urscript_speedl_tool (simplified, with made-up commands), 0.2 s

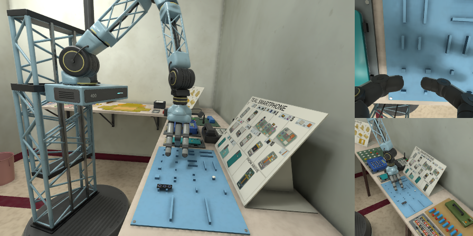R 18 270 674, 1 100 0, -4 0 -100, 28, tips 0 -29 157, 30 124 157, 0 22 160, -30 124 157. Camera 314, 1 22 97, 100 -6 0

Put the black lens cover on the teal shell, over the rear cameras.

speedl(in_tool([-0.032, 0.286, 0.003, -0.02, -0.02, 0.00]), a=5)
rq_move(223)
set_thumb([0.000, 0.017, 0.002])
set_index([0.000, 0.000, 0.000])
set_middle([0.000, 0.000, 0.000])
set_ring([0.000, 0.000, 0.000])
